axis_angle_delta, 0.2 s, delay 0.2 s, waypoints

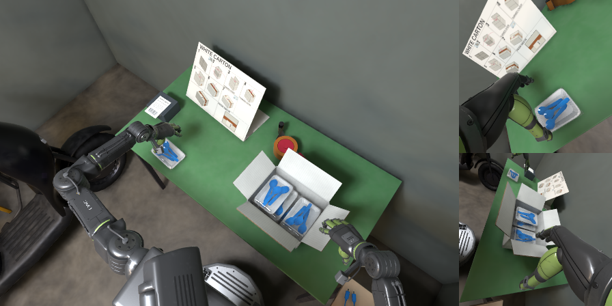R 417 -274 268, 0 1 -100, 50 87 1, 96, tips 15 -15 122, 21 105 124, 4 109 124, -13 109 120, -28 107 100. L 476 503 132, -6 16 -99, -97 24 10, 96, tips 15 20 118, 21 -112 121, 4 -114 121, -13 -115 117, -28 -112 97. Base. Camera 107 -160 1311, 35 30 -89, 55 -84 -7

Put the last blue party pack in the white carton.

right position: 0.0 -0.1 0.0; rotation: -0.21 -0.31 0.93 0.4; thumb: 0.0 0.0 0.0; index: 0.0 0.4 -0.2; little: 0.0 0.0 0.1
left position: -0.4 4.3 -2.2; rotation: -0.13 -0.12 0.98 7.0; index: 0.0 -0.4 -0.2; middle: 0.0 0.0 0.0; ring: 0.0 0.0 0.0; little: 0.0 0.1 0.0
base: 0.0 0.0 0.0
